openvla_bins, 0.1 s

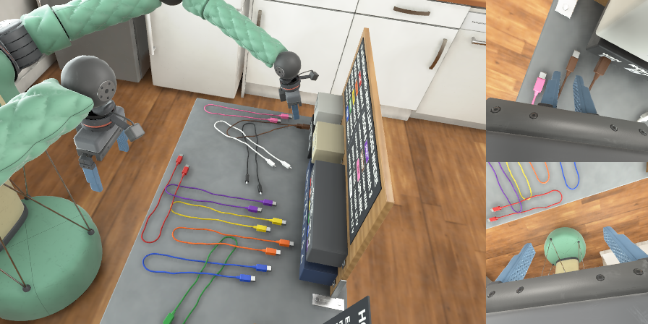R -280 6 784, -8 69 72, -23 69 -69, 110. L 193 -178 1355, 23 66 71, 4 73 -69, 22. Camera 902, 8 -69 -72

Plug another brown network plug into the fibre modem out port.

128 128 128 128 128 128 255 133 134 131 127 134 135 51
